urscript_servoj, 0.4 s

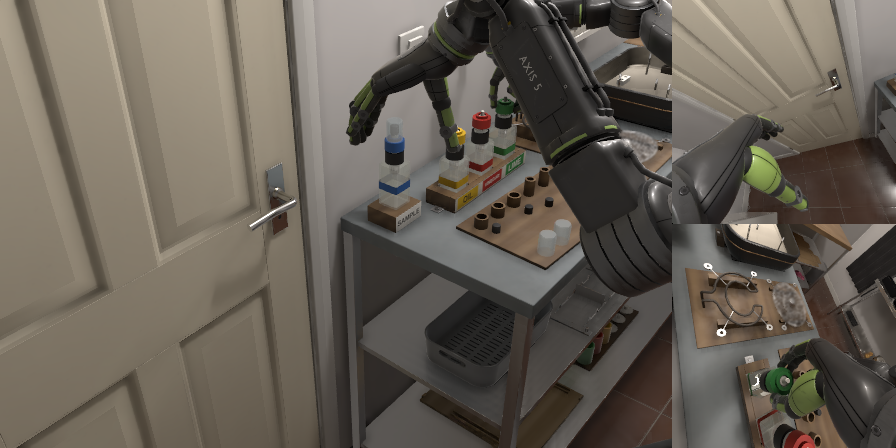R joints 110 47 -119 62 -77 108 -15, 503 -438 164, 18 9 -98, -89 -42 -21, 35, tips 15 22 124, 24 74 125, 6 72 125, -10 42 56, -22 42 51. L joints 131 60 -86 91 92 -97 31, 463 338 442, 0 0 -100, -100 0 0, 96, tips 15 12 123, 21 -106 124, 4 -106 125, -13 -107 122, -28 -104 102. Torso joints 458. Base. Camera 190 1091 831, 38 -75 -54, -90 -42 -4
servoj([1.9137, 0.8132, -2.0807, 1.0863, -1.3456, 1.8838, -0.2577]) # right
rq_move(161) # right
set_thumb([0.015, 0.022, 0.124]) # right
set_index([0.024, 0.074, 0.125]) # right
set_middle([0.006, 0.072, 0.125]) # right
set_ring([-0.010, 0.042, 0.056]) # right
set_little([-0.022, 0.042, 0.051]) # right
servoj([2.2856, 1.0513, -1.4994, 1.5855, 1.6087, -1.7013, 0.5405]) # left
rq_move(0) # left
set_thumb([0.015, 0.012, 0.123]) # left
set_index([0.021, -0.106, 0.124]) # left
set_middle([0.004, -0.106, 0.125]) # left
set_ring([-0.013, -0.107, 0.122]) # left
set_little([-0.028, -0.104, 0.102]) # left
set_torso([0.458])
set_base([0.000, 0.000, 0.0000])

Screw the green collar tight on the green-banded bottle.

servoj([1.8282, 0.7867, -2.0017, 0.8280, -1.0863, 1.9167, 0.4381]) # right
rq_move(201) # right
set_thumb([0.018, 0.042, 0.119]) # right
set_index([0.022, 0.063, 0.123]) # right
set_middle([0.006, 0.064, 0.122]) # right
set_little([-0.021, 0.041, 0.051]) # right
set_base([0.000, 0.000, 0.0003])
